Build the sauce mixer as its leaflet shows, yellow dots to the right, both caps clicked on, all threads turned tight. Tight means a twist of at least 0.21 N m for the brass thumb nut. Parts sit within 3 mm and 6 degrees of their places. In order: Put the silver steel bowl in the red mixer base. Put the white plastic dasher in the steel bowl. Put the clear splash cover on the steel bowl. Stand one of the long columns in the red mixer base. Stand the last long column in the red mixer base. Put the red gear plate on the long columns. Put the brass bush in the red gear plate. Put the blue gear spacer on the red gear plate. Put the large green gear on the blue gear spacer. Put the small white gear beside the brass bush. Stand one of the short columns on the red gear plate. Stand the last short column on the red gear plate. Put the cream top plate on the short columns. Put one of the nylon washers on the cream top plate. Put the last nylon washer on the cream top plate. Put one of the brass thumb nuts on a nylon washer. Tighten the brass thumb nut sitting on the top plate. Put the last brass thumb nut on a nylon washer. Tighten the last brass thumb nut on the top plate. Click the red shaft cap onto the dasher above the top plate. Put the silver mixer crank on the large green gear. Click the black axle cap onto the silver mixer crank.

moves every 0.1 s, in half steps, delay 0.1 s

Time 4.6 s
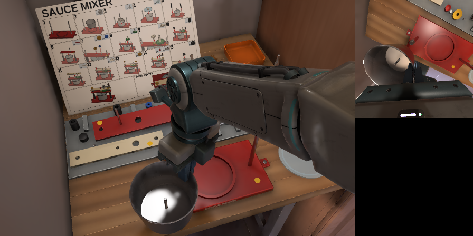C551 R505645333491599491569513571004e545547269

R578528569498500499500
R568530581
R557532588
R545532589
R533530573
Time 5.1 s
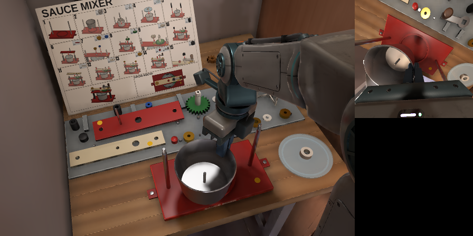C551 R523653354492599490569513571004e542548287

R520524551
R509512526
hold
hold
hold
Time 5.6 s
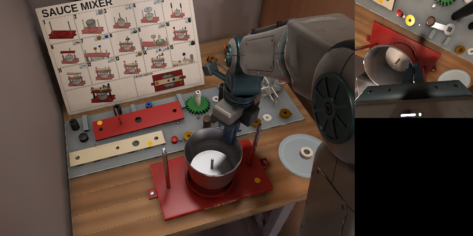C551 R525657360492599490569512571004e540550294

R500514500497500503500
R498528499499500504500
R500530500
R500524497499500502500
R501518498
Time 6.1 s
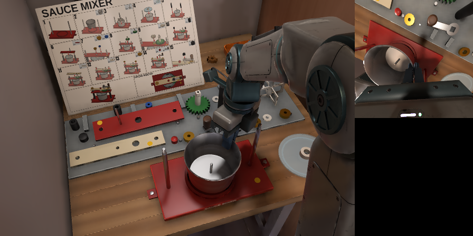C551 R525663360491599490569514571004e540551297

R500512500
R500504500
hold
hold
R500498500
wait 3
R500500500500500500517
hold
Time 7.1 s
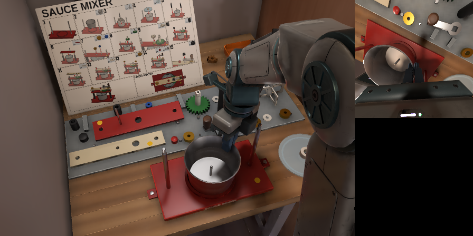C551 R525664360491599490569514571008e539551298

hold
hold
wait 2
R500476500
R503452503500502500500
R513438519501510498500
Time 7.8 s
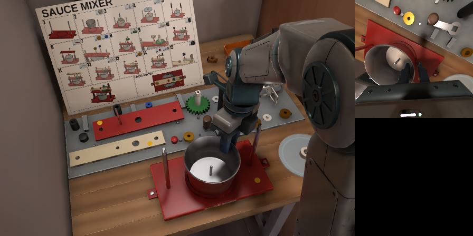C551 R525663360491599490569514571021e540551297

R526438540500522497509
R541448563500534494500
R553462579499540492500
R555470586499544492500
R557472588501546493500
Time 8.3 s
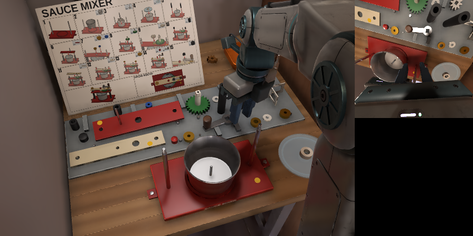C551 R534648373493599492584511553030e541551299

R558472586504546493500
R557474588504546493500
R557478588502546494500
R557480588502546494500
R557480588505546494500
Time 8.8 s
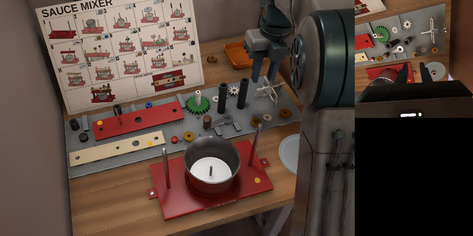C551 R549640397496600495599504512030e541558315

R555482584505544494500
R544492566504536495500
R529500546503524497500
R515502523501512498500
R505500507
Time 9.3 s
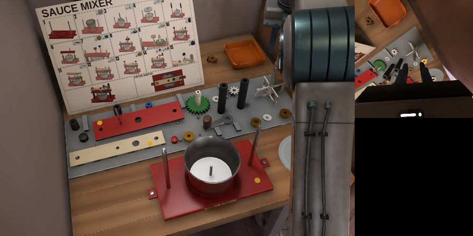C551 R563637416500600499597500476030e543569332

R500500500
hold
R500504500
R498526499
R498554499503500500500
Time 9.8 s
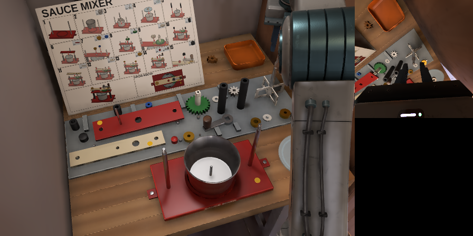C551 R563638417500600499597500475030e543569332

R497572500
R498574499
R500558500
R500536500
R500516500
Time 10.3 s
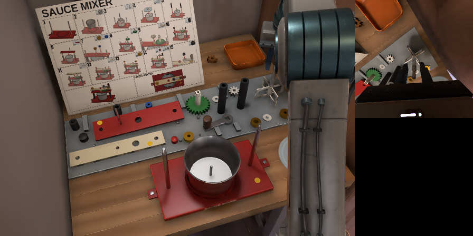C551 R562655417500600500597500476030e542571335

hold
hold
R501500498500500500470
hold
R500498500
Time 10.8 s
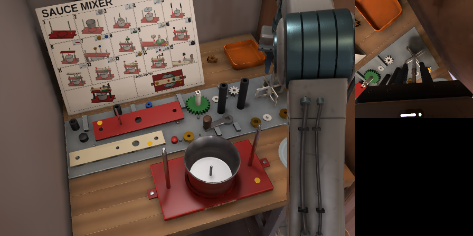C551 R563656416500600500597500476011e542571335

hold
hold
hold
R500474500
R500444500
R500416497
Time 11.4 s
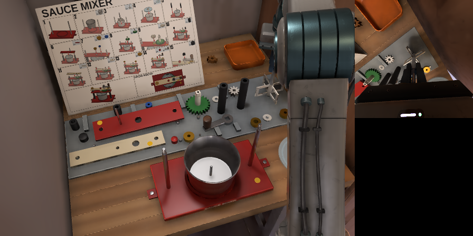C551 R562653417500600500597500476011e542571334

R495402493
R483400477
R468410454
R454432434
R444454421
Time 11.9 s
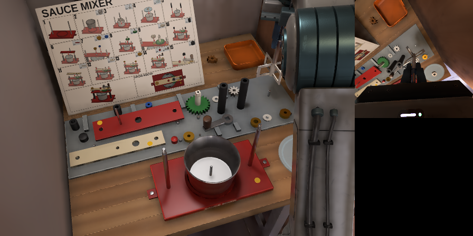C551 R556627408500600501597500475011e541561321

R439472414
R439484411
R437494410
R437500410
R437506410
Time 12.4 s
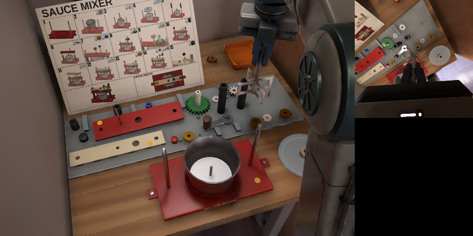C551 R539623384500600501597500475011e540550297

R437512410
R437516410
R436520411
R439524414
R444526418
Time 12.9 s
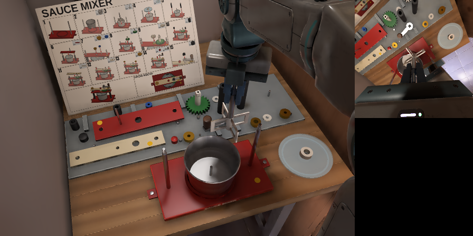C551 R523628362500600501597500475011e543547281

R455526436
R469522456
R486514480
R497504495
R500498500
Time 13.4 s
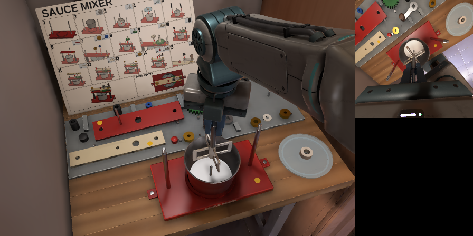C551 R515633350500600500597500475011e546547272

hold
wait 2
R500522500
R500542500
R502546501
R503538500
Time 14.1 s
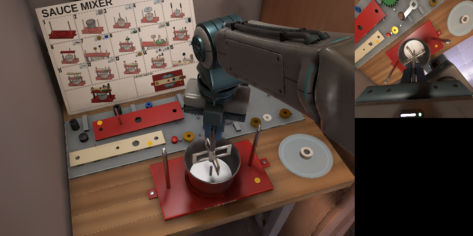C551 R515639350500600500597500476011e545547274

R501530498
R500520500
R500510500
hold
hold
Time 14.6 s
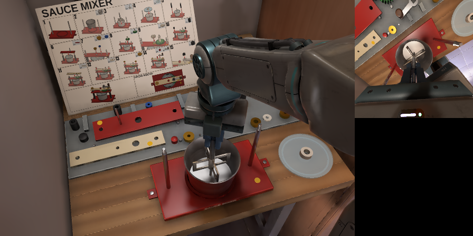C551 R515645350500600500597500476011e544547276

R500516500
R500532500
R500536500
R500530500
R501522498
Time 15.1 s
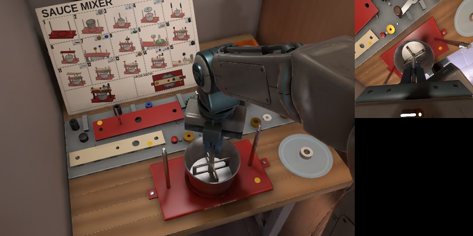C551 R515651350500600500597500476011e542547280

R500514500
R500506500
hold
hold
R500500500500498500517
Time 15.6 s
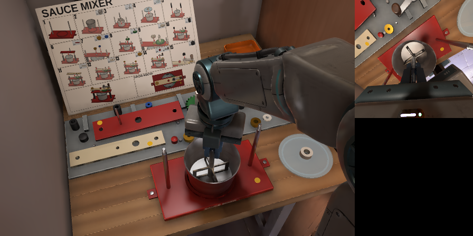C551 R515654350500600500597500475011e542547281

hold
hold
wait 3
R500472500
R500442500
R501414498
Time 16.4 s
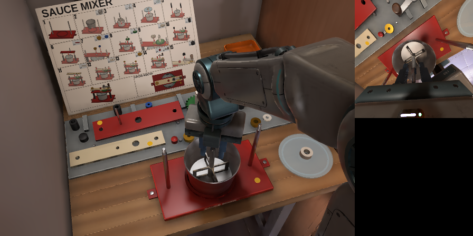C551 R515650350500600500597500476028e543547277

R507404498500502500500
R543434489500510500500
R585480480500520500516
R606514483500524500500
R610530491498524499500
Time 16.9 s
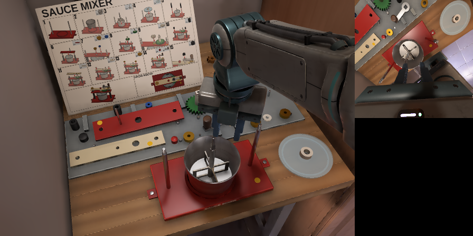C551 R527635347499600501594501467044e550547266

R607540504498524499500
R605544513498526499500
R600550525498526499500
R595554536501524498500
R589560544501522498500
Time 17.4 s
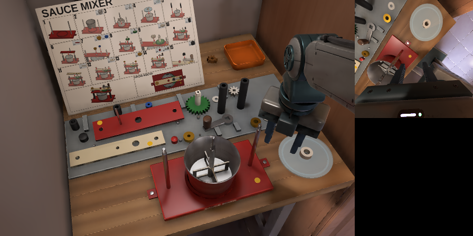C551 R552645348499600500585500448044e549547270

R582564549500522500500
R572570554498520499500
R561574555500518497500
R541568538501512498500
R522556521
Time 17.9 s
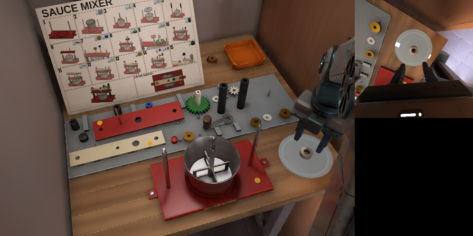C551 R575665362500600499573499431044e545552302

R508532509503502500500
hold
hold
hold
hold
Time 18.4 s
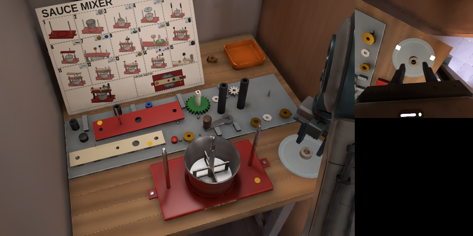C551 R576670364500600500571500430044e546553306

hold
R499520502
R499540502
R500540503
R502526501
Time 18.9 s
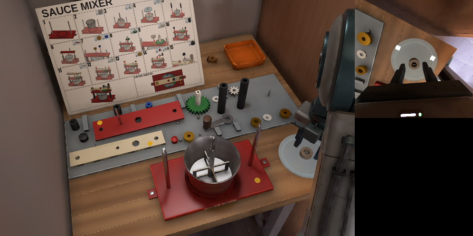C551 R576677364500600500571500430044e546555310

R500512500
hold
hold
R498498499500500500460
R500500500500500500460
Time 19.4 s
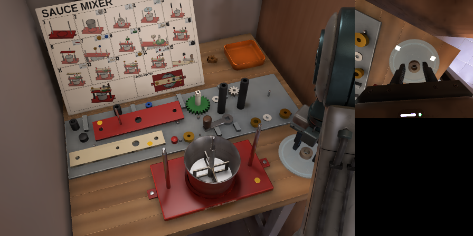C551 R576678364500600500572500430033e546556312

R500500500500500500467
hold
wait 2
R500476500
R500448500
R497420497
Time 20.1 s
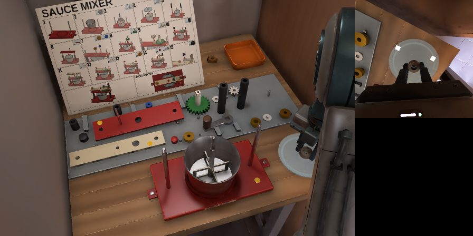C551 R576675364500600500572500430028e546554308

R491404498498502499500
R483398496498504499500
R475398495500506500500
R465402491499510502500
R455408488499512502500
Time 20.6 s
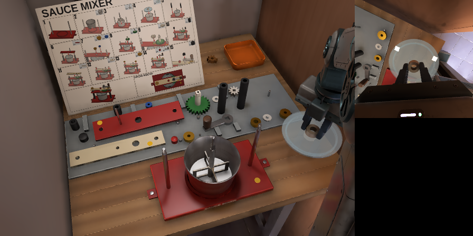C551 R572649363500600500569500428028e546548288

R441416486500514500500
R429424484500516500500
R419436481499520502500
R412448480499522502500
R404462476500522500500
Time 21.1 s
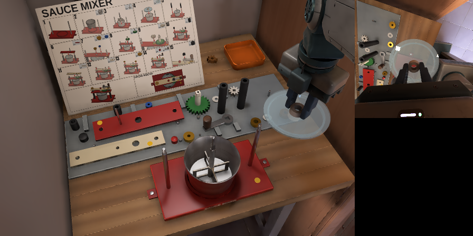C551 R553628359500600500556500417028e548547273

R400476475500524500500
R400490475499524502500
R400502475499524502500
R402518477500524500500
R409530478500522500500
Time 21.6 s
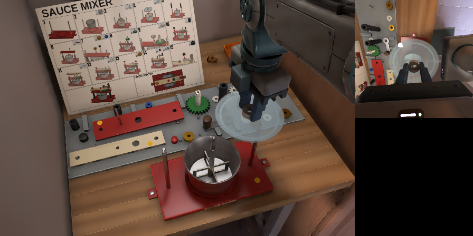C551 R529624353500600500539500408028e548547270

R436538485500516503500
R467538493500508503500
R490524497
R497508500500502500500
hold
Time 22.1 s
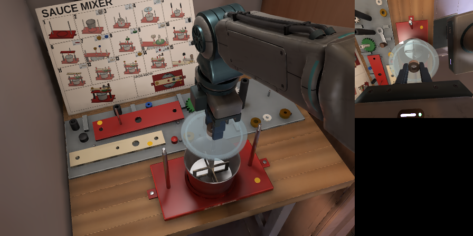C551 R515633350500600500527500404028e546547272

R500498500
R500502500
R501516498
R502534501
R502546501
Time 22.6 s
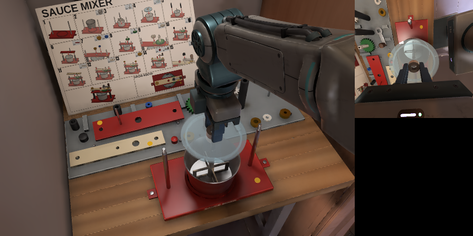C551 R515636350500600500527500404028e545547274

R502552501
R500556500
R500558500
R500552500
R500544500
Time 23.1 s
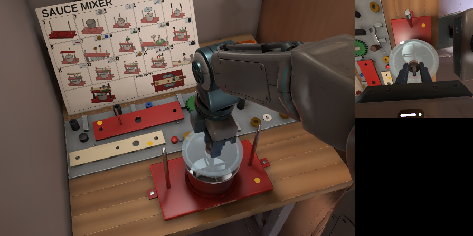C551 R515651350500600500527500404028e542547280

R501532498
R501520498
R500508500
hold
hold
R500500500500500500510
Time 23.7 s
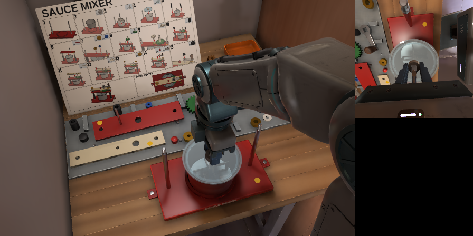C551 R515656350500600500527500404028e541548282

hold
hold
hold
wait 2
R500476500
R500450500
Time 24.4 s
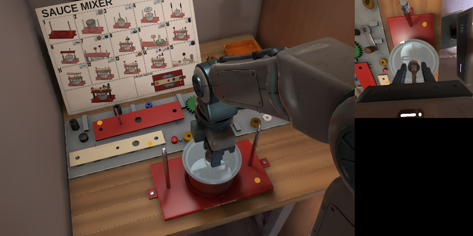C551 R515654350500600500527500404038e541548281

R500422500
R502410504
R506422526
R511446552
R515480578
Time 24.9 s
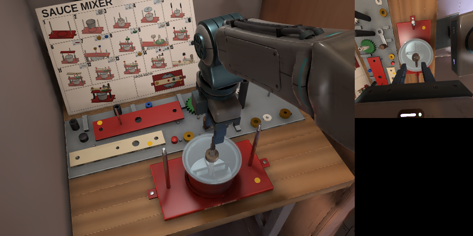C551 R516635355500600500527500404038e544547277

R519504595
R521518602
R520522603
R521524602
R521526599
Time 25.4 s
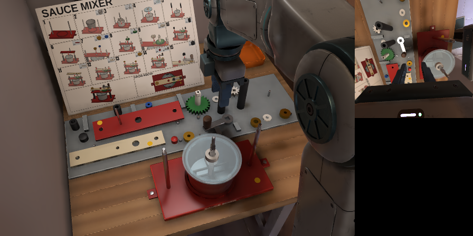C551 R521638382500600499527499404038e536552300

R520532596
R520536591e478538581
R514536570
R506532542
R503518518
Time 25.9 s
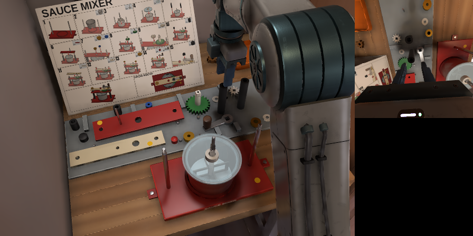C551 R526647402500600499527499404038e531561319

hold
R500500500
hold
R500504500
R500528500
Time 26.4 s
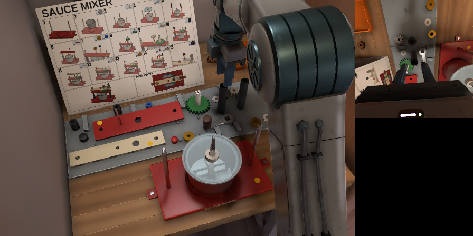C551 R526648403500600500527500404038e531561320

R500550500
R500550500
R501534498
R500518497
hold
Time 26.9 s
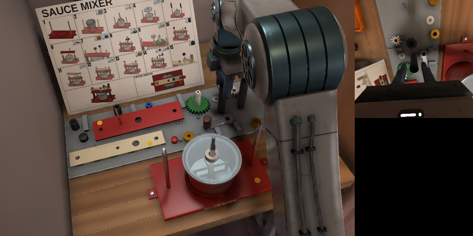C551 R526658403500600500527500404038e530563323

hold
R500498500502500501462
hold
R501500498500500500500
hold
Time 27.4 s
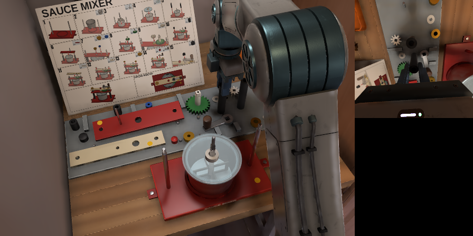C551 R526658403500600500527500404021e530563323

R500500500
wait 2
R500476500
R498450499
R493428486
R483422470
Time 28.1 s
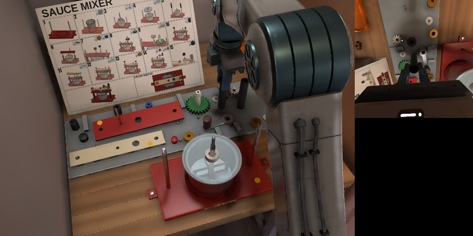C551 R525649402500600500527500404021e531560319

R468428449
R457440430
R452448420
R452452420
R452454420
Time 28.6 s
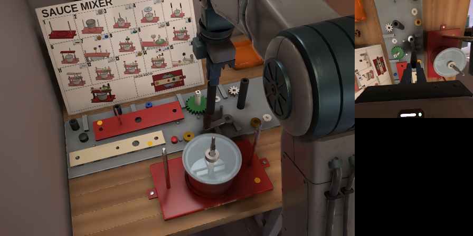C551 R514633384500600501527501404000e533552300

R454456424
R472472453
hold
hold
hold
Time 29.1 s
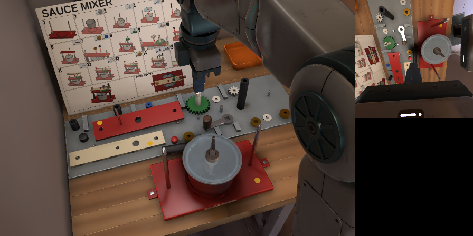C551 R508627374500600501527501404000e535549291

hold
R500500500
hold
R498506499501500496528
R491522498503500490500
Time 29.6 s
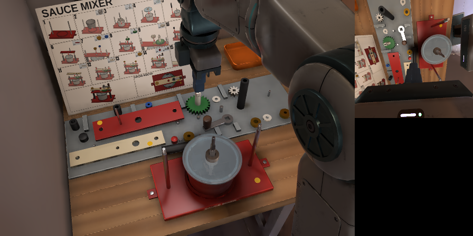C551 R508627373501600501527500404006e535550292

R484540497506502481500
R480554496506504474500
R477562493509502468500
R475566492509502465500
R474566494509504465500
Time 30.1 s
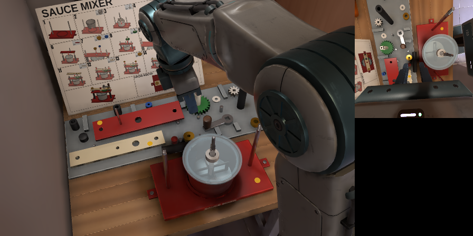C551 R503642372526596506525500403028e526552297

R475566495507504467500
R477566493509502468500
R475564492510502467500
R475564492509502465500
R474564494507504467500
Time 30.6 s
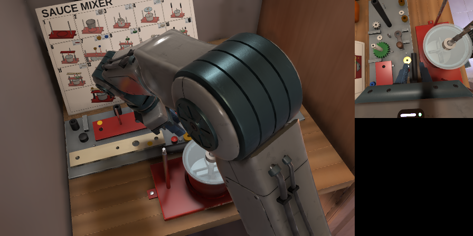C551 R496659370555583512522500402028e507561305

R477556493509504471500
R481542494507502477500
R490528497505500485500
hold
hold
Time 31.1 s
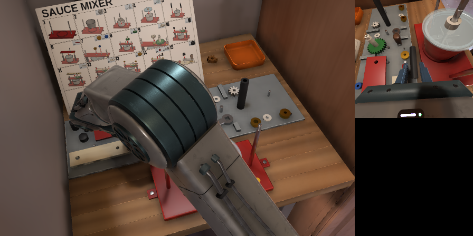C551 R492670369569571515520501402028e494571309

hold
R498500499
hold
R500500500498500499500
R499512502
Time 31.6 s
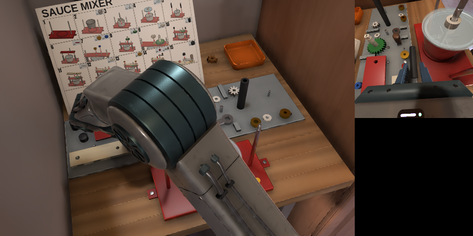C551 R492669369569571515520501402028e494571309

R499524502
R499530502
R500528500
R500520500
R500516500
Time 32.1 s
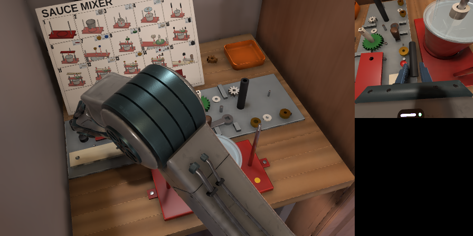C551 R491676370570570514520500402028e491574311

hold
hold
R500500500499500502472
hold
hold
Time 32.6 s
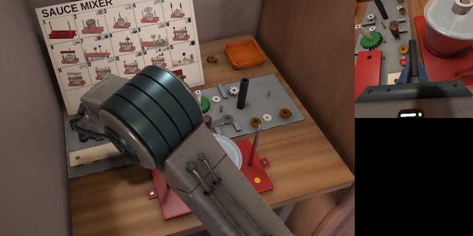C551 R491677370569571514520500402020e490575311

hold
R500500500500500500500
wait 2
R500476500
R500448500
R501422498498498506500
R501406498497496513500
